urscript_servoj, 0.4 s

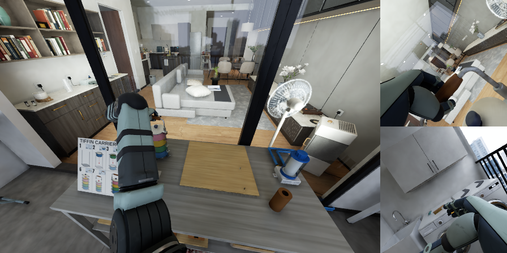R joints 33 134 76 122 -66 12 0, 301 -587 340, 98 20 -6, 21 -97 10, 81, tips 13 -10 103, 18 89 104, 3 90 105, -11 90 102. L joints 154 49 -91 78 -65 20 -19, 299 763 295, 43 31 -85, -71 -46 -53, 1, tips 14 -30 102, 21 -47 104, 5 -41 102, -9 -37 47. Torso joints 748. Base. Head 56 34. Camera 100 74 700, 46 69 -56, 83 -56 0
servoj([0.5798, 2.3364, 1.3345, 2.1350, -1.1490, 0.2160, -0.0056]) # right
rq_move(0) # right
set_thumb([0.013, -0.010, 0.103]) # right
set_index([0.018, 0.089, 0.104]) # right
set_middle([0.003, 0.090, 0.105]) # right
set_ring([-0.011, 0.090, 0.102]) # right
servoj([2.6806, 0.8521, -1.5837, 1.3552, -1.1402, 0.3408, -0.3338]) # left
rq_move(251) # left
set_thumb([0.014, -0.030, 0.102]) # left
set_index([0.021, -0.047, 0.104]) # left
set_middle([0.005, -0.041, 0.102]) # left
set_ring([-0.009, -0.037, 0.047]) # left
set_torso([0.748])
set_base([0.000, 0.000, 0.0000])
set_head([0.9815, 0.5974])

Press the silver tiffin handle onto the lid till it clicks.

servoj([0.5797, 2.3363, 1.3351, 2.1360, -1.1487, 0.2167, -0.0066]) # right
servoj([2.6804, 0.8542, -1.5832, 1.3527, -1.1388, 0.3388, -0.3321]) # left
rq_move(109) # left
set_thumb([0.012, -0.007, 0.105]) # left
set_index([0.020, -0.068, 0.106]) # left
set_middle([0.006, -0.069, 0.106]) # left
set_ring([-0.009, -0.034, 0.055]) # left
set_base([0.000, 0.000, -0.0007])
